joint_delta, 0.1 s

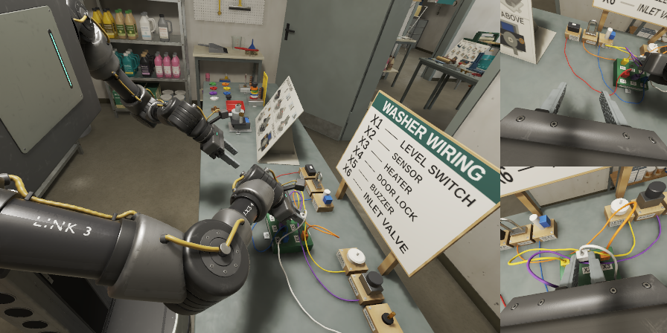R joints 58 4 -84 70 -30 -63 -70, 664 4 89, 71 0 -71, 2 -100 1, 19. L joints 13 32 -40 132 -12 -87 -119, 480 203 167, 71 0 -70, -1 -100 -1, 63. Torso joints 864. Base. Camera 410 -427 638, 15 77 -62, 99 -13 8

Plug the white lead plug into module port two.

R507492498474506518493481 B500500500
